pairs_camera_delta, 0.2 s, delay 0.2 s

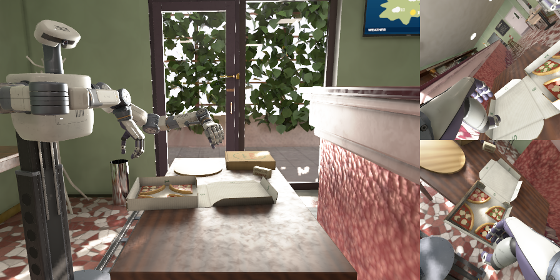R -330 53 1168, -37 92 16, 93 36 9, 29, tips 15 25 124, 21 69 125, 4 69 125, -13 69 121, -28 71 109. L 20 21 1393, 28 92 -28, -14 33 93, 44, tips 15 -17 124, 21 -76 125, 4 -76 125, -12 -77 121, -27 -79 109. Base. Camera 1282, -1 -98 -18

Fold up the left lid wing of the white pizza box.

R: position x=+0 y=+0 z=+0 rotation rx=+0.0 ry=+0.0 rz=-0.1 thumb thumb_x=+0 thumb_y=+1 thumb_z=+0 index index_x=+0 index_y=+0 index_z=+0 middle middle_x=+0 middle_y=+0 middle_z=+0 ring ring_x=+0 ring_y=+0 ring_z=+0 little little_x=+0 little_y=+0 little_z=+0 | L: position x=+0 y=+0 z=+0 rotation rx=+0.1 ry=+0.0 rz=+0.0 grip=+1 thumb thumb_x=+0 thumb_y=+0 thumb_z=+0 index index_x=+0 index_y=+0 index_z=+0 middle middle_x=+0 middle_y=+0 middle_z=+0 ring ring_x=+0 ring_y=+0 ring_z=+0 little little_x=+0 little_y=+0 little_z=+0 | base forward=+29 left=-69 turn_left=+6.3
